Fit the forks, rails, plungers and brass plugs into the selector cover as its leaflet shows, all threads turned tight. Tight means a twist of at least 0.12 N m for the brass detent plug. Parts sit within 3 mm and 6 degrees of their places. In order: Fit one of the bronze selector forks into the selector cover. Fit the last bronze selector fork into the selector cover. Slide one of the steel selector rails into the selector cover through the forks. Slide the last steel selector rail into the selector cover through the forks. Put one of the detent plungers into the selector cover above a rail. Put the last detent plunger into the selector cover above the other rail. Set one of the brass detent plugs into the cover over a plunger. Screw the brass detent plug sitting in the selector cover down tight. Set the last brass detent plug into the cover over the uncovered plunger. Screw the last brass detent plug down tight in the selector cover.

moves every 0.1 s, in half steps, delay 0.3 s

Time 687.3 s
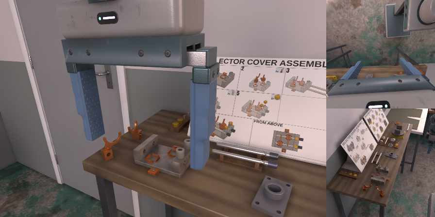C521 R495526295501600500412501548110e408458282

hold
B505500500
B518500500
B534500500
B547500500
B553500501
B552500501
B543500501
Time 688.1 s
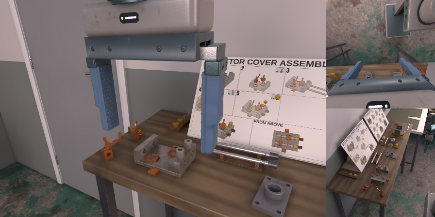C521 R499526303501600500412501548110e411458288

B528500500
hold
hold
hold
hold
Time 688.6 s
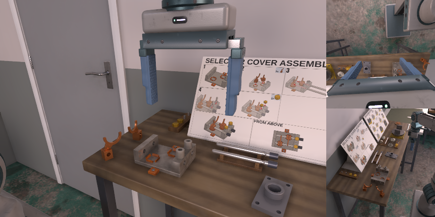C521 R510526323501600500412501548110e422458309

hold
hold
R489498512500502500500
R475500530500506500460
R454516556500510500460
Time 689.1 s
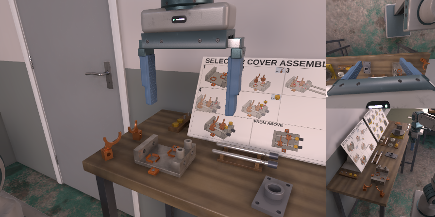C521 R509526322501600500412501548110e422458309

R436536581500514500460
R425550595500516502472
R422556598500518502500
R422558598500518500500
R420558600500518500500
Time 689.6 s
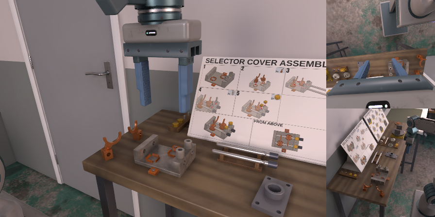C521 R499531335501600500417501555050e419459301

R420556598502518500500
R420556598502518502500
R422556598502518502500
R422558600500518500500
R424560596500518500500
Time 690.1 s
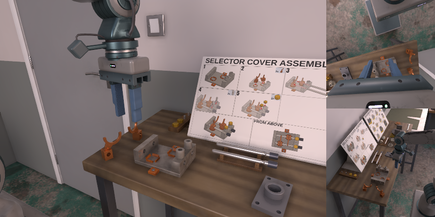C521 R479546361501600500427501568046e417458304

R428564589502516500500
R444564574502512500500
R458560554502510500500
R477546532
R491532514
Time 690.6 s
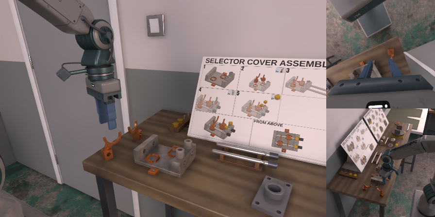C521 R460562386501600499438501578046e419457321

R499516504
hold
R500500500
hold
hold
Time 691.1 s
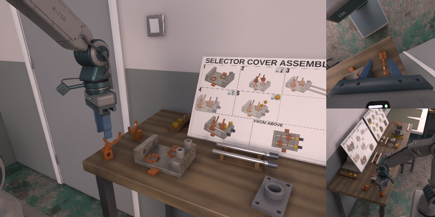C521 R455571392500600500440500580046e419458333

R497518504
R492538507500498500500
R492556509
R495560505500498500500
R498552502e499512551
R500536500e498510536
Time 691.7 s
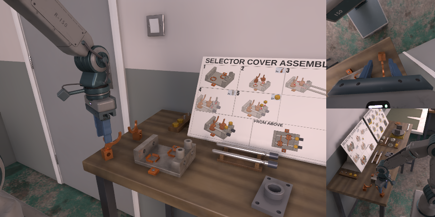C521 R454576393500600500440500580046e419459336

R500518500
hold
hold
R500500500500500500460
R500500500500500500460
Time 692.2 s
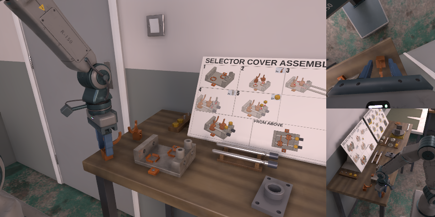C521 R454586394500600500439500579046e420461347

R500500500500500500460
hold
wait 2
R500482500
R506462499500498500500
R526438493500492500500
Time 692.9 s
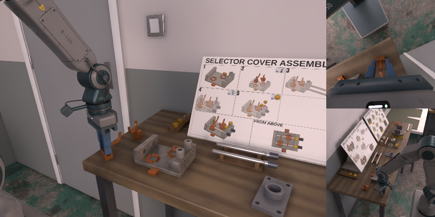C521 R454586394500600500439500579026e420461347

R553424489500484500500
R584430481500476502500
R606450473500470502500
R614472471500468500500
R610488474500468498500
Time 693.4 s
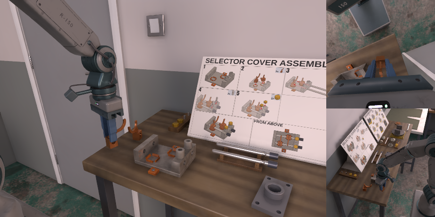C521 R461573392500600500433500574026e420459338

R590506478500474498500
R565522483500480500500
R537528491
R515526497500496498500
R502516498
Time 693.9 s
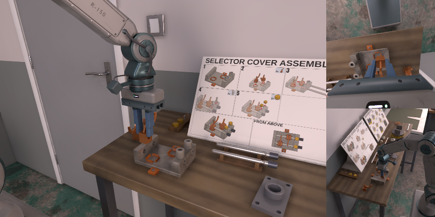C521 R489570384499600500415499553010e429462344

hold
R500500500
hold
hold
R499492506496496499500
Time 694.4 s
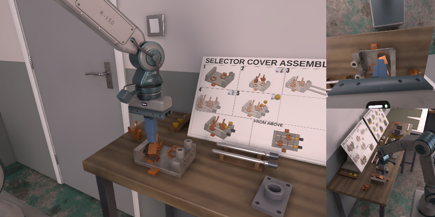C521 R491573383500600500414500552000e430463347

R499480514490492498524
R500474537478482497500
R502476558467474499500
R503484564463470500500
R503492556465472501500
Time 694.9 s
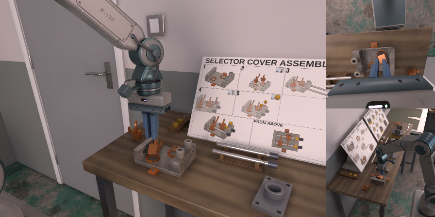C521 R491571385501600495412503548023e430463347

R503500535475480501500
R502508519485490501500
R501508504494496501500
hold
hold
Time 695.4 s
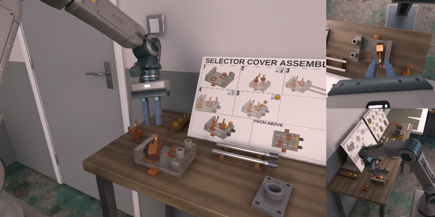C521 R492568399504595468404512525024e431471366

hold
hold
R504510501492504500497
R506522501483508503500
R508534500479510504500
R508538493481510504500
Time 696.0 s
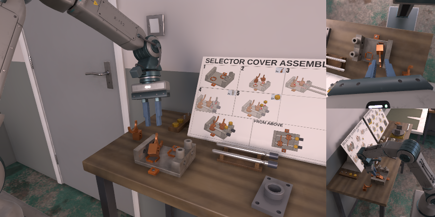C521 R492569399504594467404513524024e431472367

R504534489
R501526488496502501500
R500514492
hold
hold
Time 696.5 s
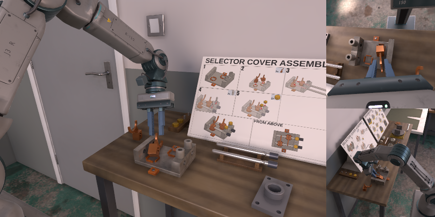C521 R493578398498589454405514529021e435480377

R498498500500500500479
hold
hold
hold
hold
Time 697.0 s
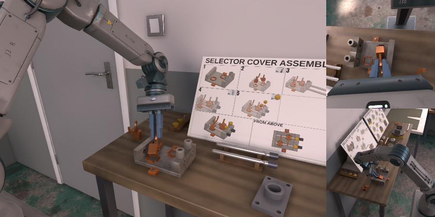C521 R493579397498588453405514529005e436480377

hold
R502482500
R502460500
R500440502502500498500
R498432502507502497500
R498440491529504490500
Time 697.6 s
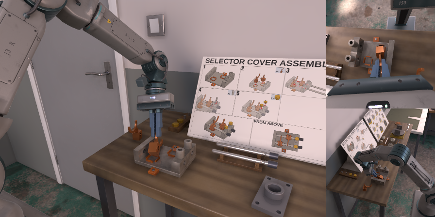C521 R493576397498589454405514529006e436480377

R496454479555508481500
R491470463574510477500
R490482459585512477500
R491494457584512479500
R490500461577512482500
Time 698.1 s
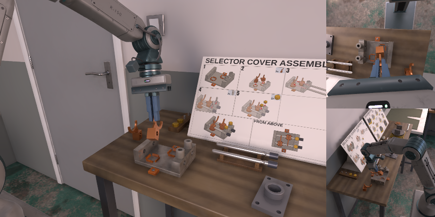C521 R493562394507598480408514537006e430468360

R492520472556508487500
R497536483532506492500
R502540492
R503532496
R501518496
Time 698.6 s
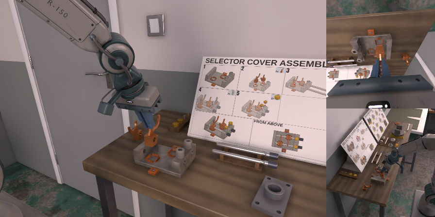C521 R490564385524588540413501550006e421457321

R500506498500500498500
hold
hold
hold
R500510502
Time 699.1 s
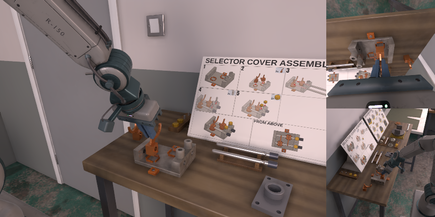C521 R490569385526587542414501551005e422457325

R502522502502500500500
R502526502
R500522500
R498512498
R500504500
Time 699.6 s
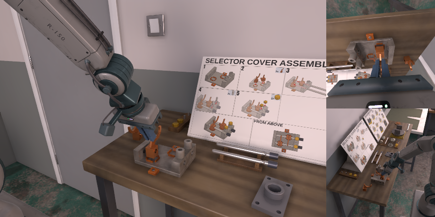C521 R490572385526587543414501551005e423458328

hold
hold
R502502500500500500527
hold
hold
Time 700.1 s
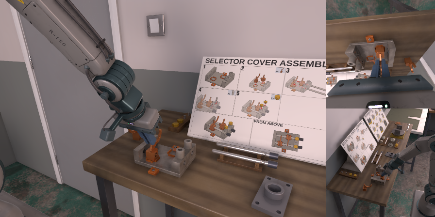C521 R490575385526587543414501551005e425458330

hold
hold
hold
R496486497
R495470497
R489458504496498501500
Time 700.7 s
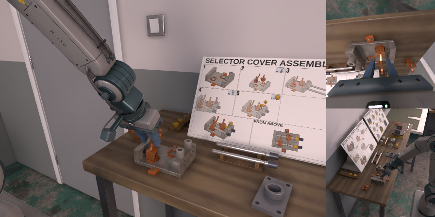C521 R491575385526587543414501551032e425458331

R486456518491496504514
R478462546482492508500
R470470575471490510500
R463482598465488513500
R460490610462488515500e504520617
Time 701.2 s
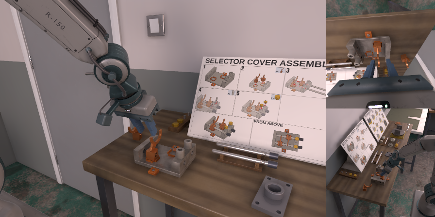C521 R488566387523589540413501549045e421457323

R461502606464486515500
R462512600468486516500
R471528578477490513500
R481542553483494511500
R488540528491496506500
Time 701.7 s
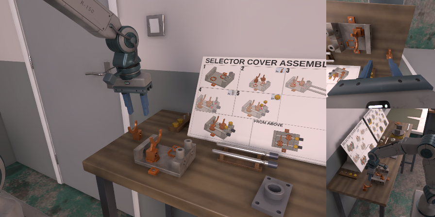C521 R479563413508599512407503538046e422461346

R495530513
R499516504
hold
hold
R500500498
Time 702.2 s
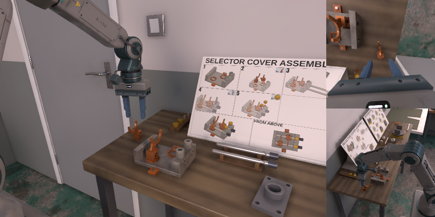C521 R475572424501600501406500533046e425469364

hold
hold
R500518498
R499538496498498500500
R499556496
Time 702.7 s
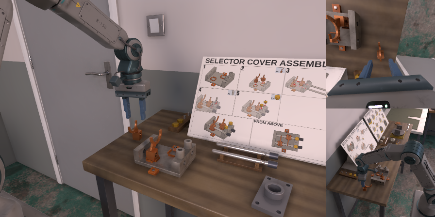C521 R475572423501600501406500533046e425469365

R498560498
R500550498
R500534498
R500518498
hold
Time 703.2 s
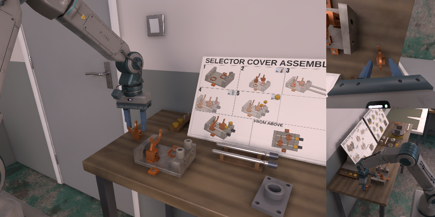C521 R475584423501600500405501533046e426472369

hold
R500498500500500502460
R500500500500500502460
R500500500500500500466
hold
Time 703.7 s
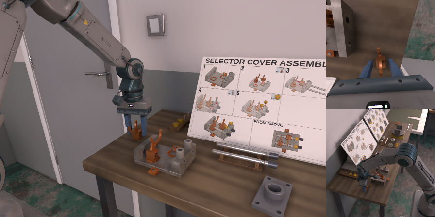C521 R475587423501600501405501532046e427474371

hold
hold
R500482500
R502460498
R513424488500502500500
R528400475500506500500
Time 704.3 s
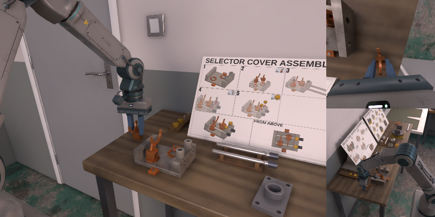C521 R475586423500600500405500532026e427474371

R548398455500510500500e497468444
R567414434500512500500e505476448
R580438421500514500500e515482456
R588456412500514500500
R590478413500516500500
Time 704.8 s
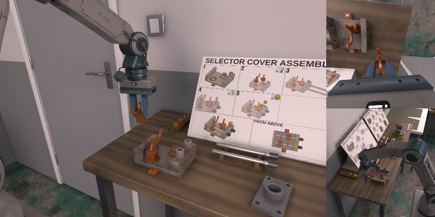C521 R482566416501600501407501537026e426468361

R582500419500514500500
R562536439498510500500
R536566463498506500500
R515580485
R503576495
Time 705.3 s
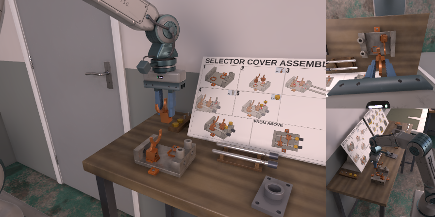C521 R503560393501600501413500549026e432465353

R500556498
R498534500
R498514500
hold
R500500500500502500500
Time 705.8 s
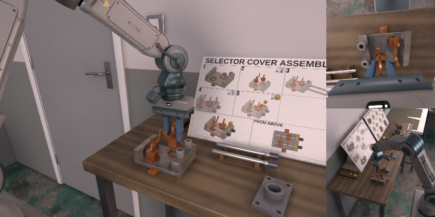C521 R507578390501600500413501550026e439470359

hold
hold
hold
R500510500
R500520498
R498526498
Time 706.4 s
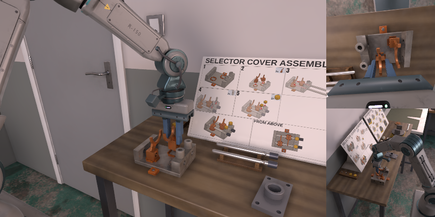C521 R506579390501600500414501551026e440470360

R498522500
hold
R500504500
hold
hold
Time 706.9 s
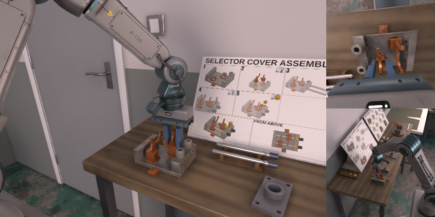C521 R506584390501600500414501551026e441472362

R500500500500500500510
R500500500500500500506
hold
hold
hold
hold
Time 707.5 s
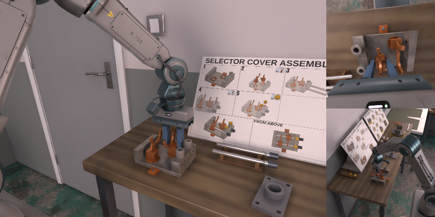C521 R506584390501600500414500551032e442472362

R500482500
R500460500
R500432500e474482478
R506420499500504500500
R531430496500520500500
R564452489500540500497
R599480484500562500500
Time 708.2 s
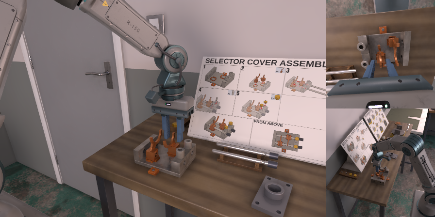C521 R506572390501600500414500552032e437469358

R623500479500578500500
R636512476500588500500
R638518476500590500500
R638518476502590498500
R638518476500588498500
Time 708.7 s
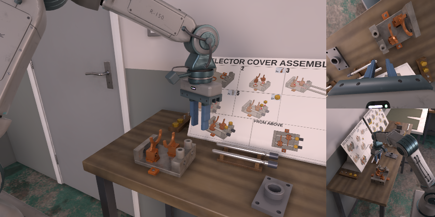C521 R528566386500600500449500586029e446474363

R629520478500582498500
R614526481500572498500
R589534486502558498500
R566538489502542498500
R538536494500524498500
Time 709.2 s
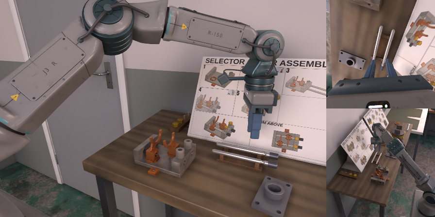C521 R563571379500600500524500597029e473497370

R517528497500512498500
R504516501
hold
hold
hold
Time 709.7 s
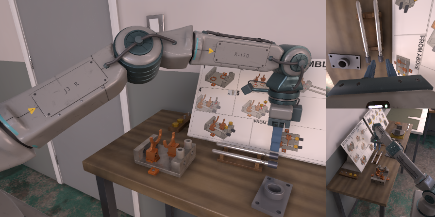C521 R575579377500600500550500587029e487513366

hold
R502520498e500512508
R502538498
R502544500
R502532500
R500518500
hold
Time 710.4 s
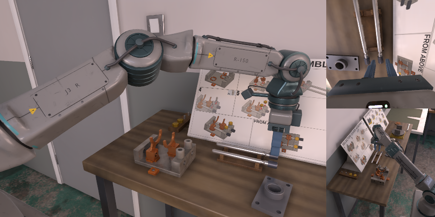C521 R575584376501600500550499587029e488515367

hold
R500498500500500500471
hold
hold
hold
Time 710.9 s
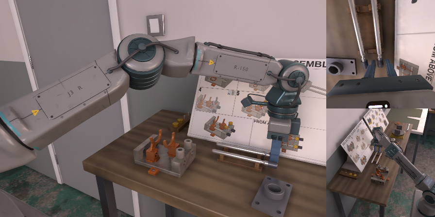C521 R575588377501600501550499587029e488517368

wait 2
R500482500
R497462495
R481444472
R462442447
R442464426500502500500
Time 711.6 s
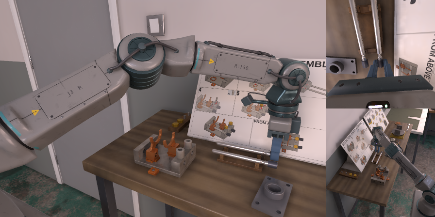C521 R576586377501600500550499587017e488516368

R429496420
R432530443500502502500e456454507
R444546474
R464544498
R479528504
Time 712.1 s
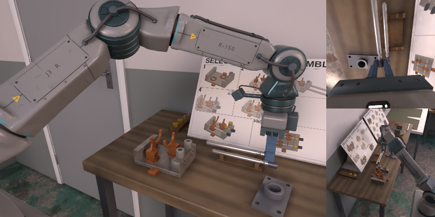C521 R563579361502600500550499586017e478499366

R491512502
hold
hold
hold
hold
